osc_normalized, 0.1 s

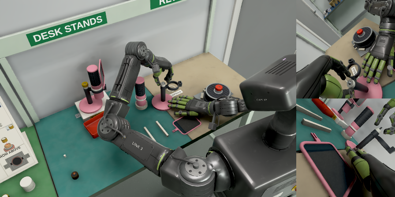R 421 19 764, 31 16 -94, 72 60 34, 30, tips 56 104 75, 27 143 97, 4 155 100, -17 145 98, -40 122 85. L 522 93 937, 3 -2 -100, -17 99 -3, 26, tips 15 -25 125, 24 -66 125, 6 -67 126, -10 -42 57, -22 -41 51. Base. Camera -218 433 1647, 67 -24 -71, -38 -92 -4

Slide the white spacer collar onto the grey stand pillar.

[0.000, 0.000, 0.000, 0.000, 0.000, 0.000, 0.68, 0.000, 0.000, 0.000, 0.000, 0.000, 0.000, 0.000, 0.000, 0.000, 0.000, 0.000, 0.000, 0.000, 0.000, 0.000, 0.040, 0.012, 0.010, -0.001, -0.001, 0.127, 0.19, 0.000, 0.033, 0.001, 0.000, -0.034, -0.001, 0.000, -0.033, -0.004, 0.000, 0.001, 0.010, 0.002, 0.008, 0.013, 0.000, 0.000, 0.000]
